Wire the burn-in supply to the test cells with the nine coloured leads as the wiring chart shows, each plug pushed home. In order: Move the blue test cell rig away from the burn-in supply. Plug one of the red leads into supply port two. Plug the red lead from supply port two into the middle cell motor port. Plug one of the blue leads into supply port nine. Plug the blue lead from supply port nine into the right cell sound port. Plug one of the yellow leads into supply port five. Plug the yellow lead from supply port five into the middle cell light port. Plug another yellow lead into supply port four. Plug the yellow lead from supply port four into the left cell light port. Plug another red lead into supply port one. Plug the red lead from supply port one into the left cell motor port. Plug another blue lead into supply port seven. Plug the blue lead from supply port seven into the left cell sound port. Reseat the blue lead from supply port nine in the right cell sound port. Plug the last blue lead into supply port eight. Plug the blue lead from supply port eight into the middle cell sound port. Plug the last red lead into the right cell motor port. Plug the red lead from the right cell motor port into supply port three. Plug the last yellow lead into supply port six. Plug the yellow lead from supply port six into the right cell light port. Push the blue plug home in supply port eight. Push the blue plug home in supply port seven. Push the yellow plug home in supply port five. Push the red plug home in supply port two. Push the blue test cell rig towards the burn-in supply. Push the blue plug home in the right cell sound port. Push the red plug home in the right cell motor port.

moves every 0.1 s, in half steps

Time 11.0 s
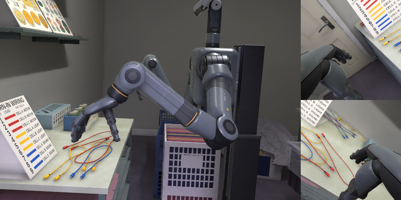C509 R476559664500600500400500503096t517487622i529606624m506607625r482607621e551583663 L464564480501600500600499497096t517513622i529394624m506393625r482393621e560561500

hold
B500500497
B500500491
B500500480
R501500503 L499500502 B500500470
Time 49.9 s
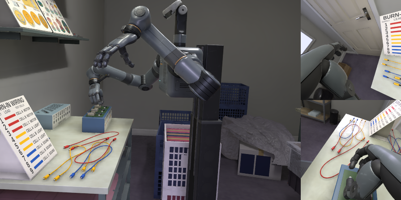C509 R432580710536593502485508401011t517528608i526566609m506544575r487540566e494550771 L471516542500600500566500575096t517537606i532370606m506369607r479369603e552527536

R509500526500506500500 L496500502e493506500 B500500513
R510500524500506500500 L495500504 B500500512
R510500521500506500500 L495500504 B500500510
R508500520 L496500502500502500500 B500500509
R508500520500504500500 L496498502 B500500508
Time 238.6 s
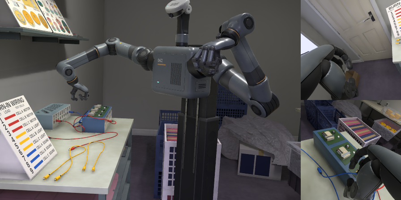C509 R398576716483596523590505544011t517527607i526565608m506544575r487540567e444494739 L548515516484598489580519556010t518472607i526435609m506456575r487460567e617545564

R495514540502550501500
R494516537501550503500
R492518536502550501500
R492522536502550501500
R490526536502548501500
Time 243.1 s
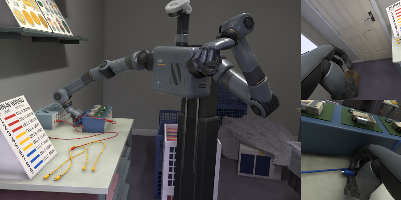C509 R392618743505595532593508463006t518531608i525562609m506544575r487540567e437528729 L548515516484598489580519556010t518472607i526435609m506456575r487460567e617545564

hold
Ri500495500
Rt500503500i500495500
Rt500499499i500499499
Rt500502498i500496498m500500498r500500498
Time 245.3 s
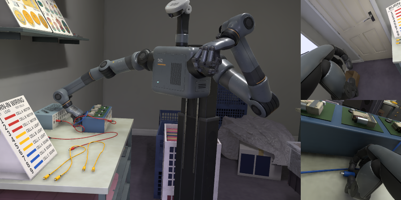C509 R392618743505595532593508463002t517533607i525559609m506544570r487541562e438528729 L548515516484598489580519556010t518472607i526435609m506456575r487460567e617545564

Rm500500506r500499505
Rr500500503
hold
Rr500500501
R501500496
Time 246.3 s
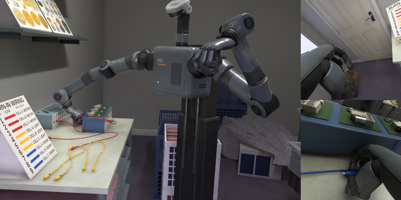C509 R392618742505595532593507463001t517534608i525559609m506544575r487540566e437528728 L549515516484598489580519556010t518472607i526435609m506456575r487460567e617545564

Rt501498500i500499500
Rt501501499i500497499m500500498r500500499
Rt501503498i500496498m500500497r500500497
hold
Rm500500497r500500497
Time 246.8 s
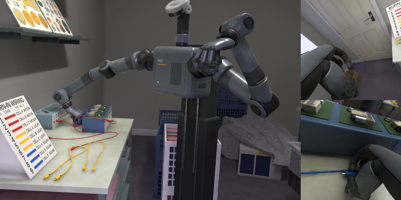C509 R392618742505595532593507463000t517534607i525557608m506544572r487540564e437528728 L548515516484598489580519556010t518472607i526435609m506456575r487460567e617545564

Rm500500497r500500497
Rm500500497
Rm500500497r500500497
Rm500500497r500500497
Rt501506498i500494497m500500497r500501498
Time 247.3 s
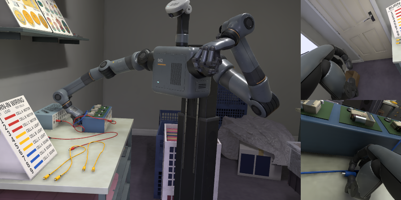C509 R392618742505595532593507463000t517534607i525557608m506544567r487540559e437528729 L548515516484598489580519556010t518472607i526435609m506456575r487460567e617545564

Rt501511496i499490495
Rt502512495i499488494m500501498r500501499
Rt502512494m500501498r500501498
R500496500t503512494i499488493
R499488502i499488493m500500498r500501498
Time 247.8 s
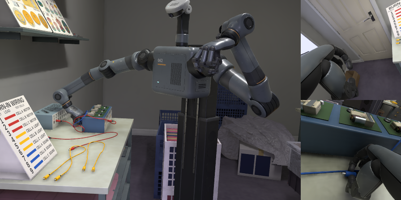C509 R392617742505595532593507463000t516535607i525556609m506545564r487542557e438527729 L548515516484598489580519556010t518472607i526435609m506456575r487460567e617545564

R499476502t502511495i499489494
R497466501t502507497i500493496r500501499
R496458499t502505498i500494497
R493450500e497460508
R491446499501498498500e497462505
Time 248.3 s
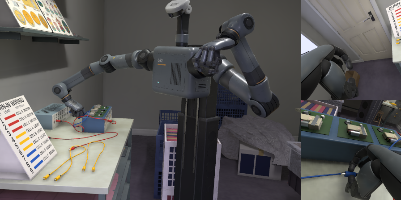C509 R391607742505595532593508464000t517535607i525556609m506545563r486543556e438520732 L548515516484598489580519556010t518472607i526435609m506456575r487460567e617545564

R491444496501494498500
R491442492498486499500
R487440487497476498500
R487440484497470498500
R488442482498468499500t501507497
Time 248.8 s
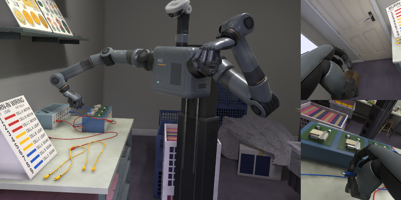C509 R388591738499595531598506483000t517535607i525556609m506545563r486543556e438509734 L548515516484598489580519556010t518472607i526435609m506456575r487460567e617545564

R489450485498472499500i499493496
R491464489498480499500t501509496i499492495
R495478494498488499500t502509496i499491495
hold
hold
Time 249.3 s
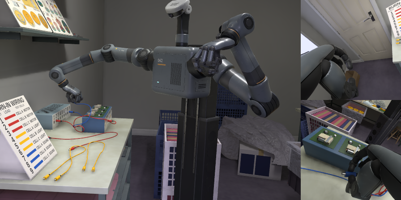C509 R386584736496595529600506496000t516535607i525556609m506545563r486543556e439504734 L548515516484598489580519556010t518472607i526435609m506456575r487460567e617545564

hold
hold
R499488487503492502500
R497474476505482503500
R497462466507472505500
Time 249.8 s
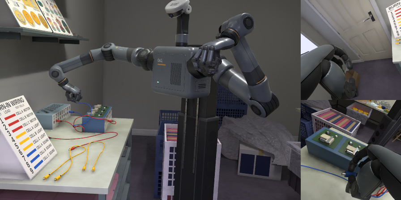C509 R386580733491595531600507505000t516535607i525556609m506545563r486543556e439502735 L548515516484598489580519556010t518472607i526435609m506456575r487460567e617545564

R497454459508466506500
R494450455510466507500
R494452455510466507500t503510495i499490493
R496452456510466507500t503511495
R496452456510466507500
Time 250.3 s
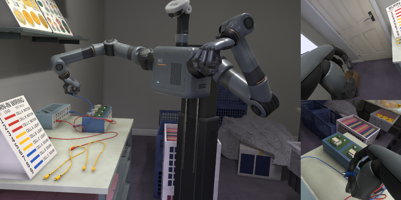C509 R384567721474590534591512539000t516535607i525556609m506545563r486543556e441496735 L548515516484598489580519556010t518472607i526435609m506456575r487460567e617545564

R498450457508464506500
R496448456507464507500
R497448454507466507500t503512494i499488493
R498448457508466510500
R498448457506466509500
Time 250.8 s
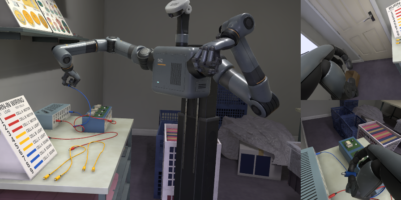C509 R383552709456585528572515568000t516535607i525555609m506545563r486543556e443491736 L548515516484598489580519556010t518472607i526435609m506456575r487460567e617545564

R499446456506466509500t503510495i499490494
R499444456505466511500t502506497i499494496
R499444456504466512500t502506498
R499444456502464511500
R499442456502464511500
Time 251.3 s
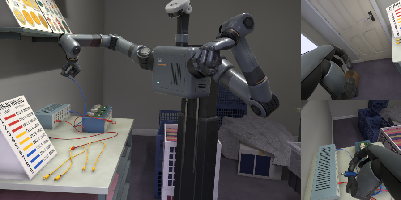C509 R382537696441579513543518588000t516535607i525555609m506545563r486543556e445487737 L548515516484598489580519556010t518472607i526435609m506456575r487460567e617545564

R499442456502466511500
R499444456504466512500
R499444456504466512500
R498446460502466511500
R498454467502472508500
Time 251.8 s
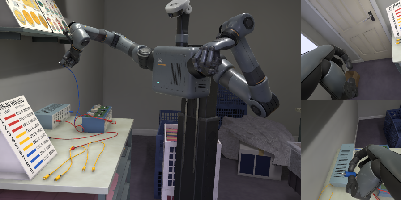C509 R381522684431572495511518598000t516535607i525555609m506545563r486543556e447484738 L548515516484598489580519556010t518472607i526435609m506456575r487460567e617545564

R499468477501480506500
R499484487
R499496497499498502500
hold
hold
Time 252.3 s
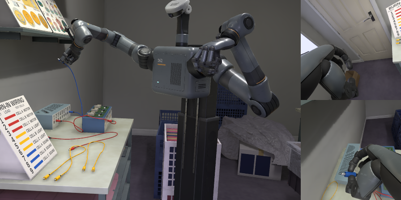C509 R381519681430571490505518598000t516535607i525555609m506545563r486543556e448484739 L548515516484598489580519556010t518472607i526435609m506456575r487460567e617545564

hold
hold
hold
hold
hold
hold
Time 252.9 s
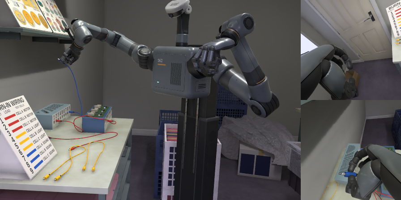C509 R381519681430571490505518598000t516535607i525555609m506545563r486543556e448484739 L548515516484598489580519556010t518472607i526435609m506456575r487460567e617546564

L500496500
Re498490499 L500488500e500488500
R500502500e498480499 L500480500e500480500
R500502500e498474499 L502474501e501474503
Re498470499 L502468501e502468501
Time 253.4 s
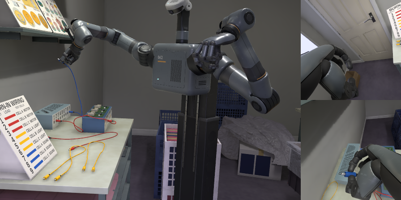C509 R381519681430571490505518598000t516535607i525555609m506545563r486543556e448480739 L548510516484598489580519556010t518472607i526435609m506456575r487460567e617542564

Re497468498 L500464500e500464500
Re497468498 L500464500e500464500
R500502500e497468498 L500466500e500466500
Re497472498 L500470500e500470500
R500498500e497480498 L500476500e500476500
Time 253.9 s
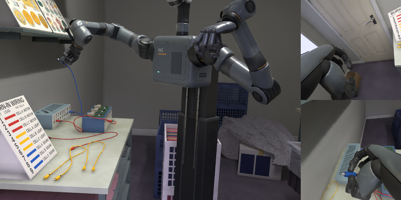C509 R381519681430571490505519598000t516535607i525555609m506545563r486543556e447472738 L548501516484598489580519556010t518472607i526435609m506456575r487460567e617532564

R500498500e498488499 L500484500e500484500
Re498494499 Le500492500
hold
hold
R504508529501502498500
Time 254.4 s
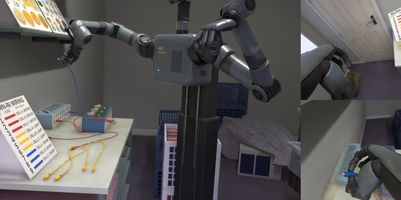C509 R381519681430571490505519598000t516535607i525555609m506545563r486543556e447470738 L548500516484598489580519556010t518472607i526435609m506456575r487460567e617530564

R507516561501506496500
R512522586501508491500
R513526598501508491500
R514530604501510491500t502507497
R514530604502510489500
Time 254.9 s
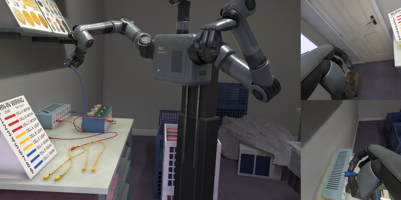C509 R384526707435576497514517598000t516535607i525556609m506545563r486543556e461463746 L548499516484598489580519556010t518472607i526435609m506456575r487460567e617530564

R513528601501510488500t503509496i500492495
R513530601500510490500i499491495
R515534602501510491500t503510495i499491494
R520536601502510489500t503511494i499490493
R524540596501508488500t503513494i499489493
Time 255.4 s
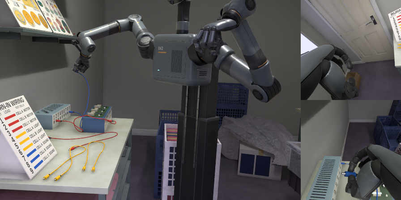C509 R389536734443582503525514596000t516535607i525556609m506545563r486543556e475457749 L548499516484598489580519556010t518472607i526435609m506456575r487460567e617530564

R529546592501508488500i499488492
R534550589501508488500
R536554585500506490500e517496504
R541558581500504490500e512500503
R543560578501504488500e504500501
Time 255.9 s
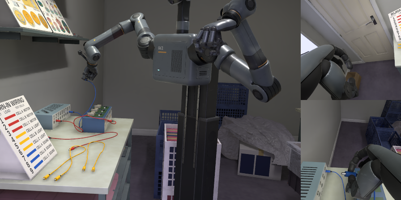C509 R399551758452587505532512594000t516535607i525555609m506545563r486543556e480455750 L548500516484598489580519556010t518472607i526435609m506456575r487460567e617530564

R543560578501506488500e496502499
R542560577498506489500e490504500
R542560577498506489500e484508501
R541558574501504488500e482512502
R535548563501504491500
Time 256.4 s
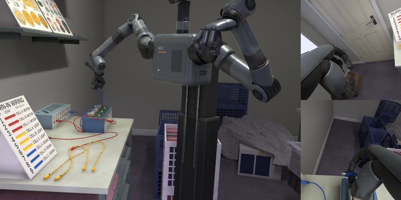C509 R410568779461592507537509592000t516535607i525555609m506545563r486543556e477457750 L548500516484598489580519556010t518472607i526435609m506456575r487460567e617530564

R526534547500504493500
R515518525
Rt503511495i499490494
Rt502507497i499493496
Rt502506498i499494497
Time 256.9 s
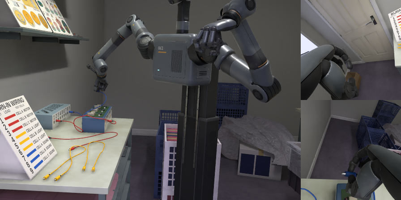C509 R413571783463593507539508592000t516535607i525556609m506545563r486543556e475458750 L548500516484598489580519556010t518472607i526435609m506456575r487460567e617530564

hold
hold
R498500499t502506497
hold
hold
